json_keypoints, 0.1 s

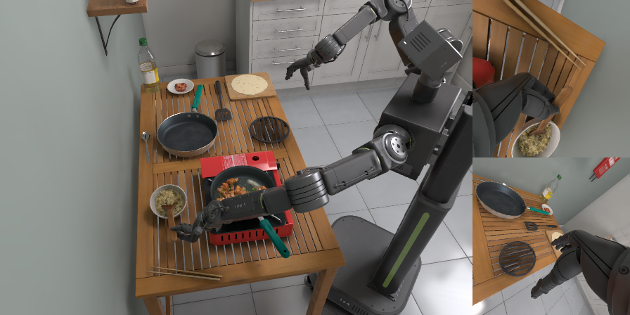R 486 -25 301, 0 0 -100, 98 -17 0, 81, tips 13 -10 103, 18 89 104, 3 90 105, -11 90 102, -24 88 86. L 537 654 80, 92 34 -18, 22 -7 97, 0, tips 11 -31 104, 18 -41 105, 4 -43 105, -11 -42 103, -24 -40 92. Camera -33 1091 1108, 42 -57 -71, -81 -58 -1
{"right": {"points": [486.1, -24.8, 421.3, 436.4, -16.2, 301.4, 535.5, -33.8, 301.3], "thumb": [12.5, -10.4, 103.3], "index": [17.7, 89.0, 104.3], "middle": [3.3, 89.6, 105.3], "ring": [-10.5, 89.9, 102.2], "little": [-23.7, 87.8, 85.8]}, "left": {"points": [426.3, 612.4, 101.5, 539.1, 652.9, 89.4, 534.8, 654.2, 70.0], "thumb": [11.2, -30.7, 104.4], "index": [17.6, -40.7, 104.8], "middle": [4.3, -43.0, 104.5], "ring": [-10.7, -42.1, 103.1], "little": [-23.6, -40.3, 91.9]}}

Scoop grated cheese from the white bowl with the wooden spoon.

{"right": {"points": [486.0, -24.7, 421.3, 436.3, -16.0, 301.4, 535.4, -33.6, 301.3]}, "left": {"points": [423.2, 615.1, 95.4, 536.3, 656.0, 89.3, 533.5, 656.0, 69.5], "thumb": [15.8, -70.8, 78.4], "index": [14.7, -16.1, 89.0], "middle": [4.2, -33.4, 99.4], "ring": [-9.1, -33.3, 98.0], "little": [-23.3, -40.9, 91.8]}}
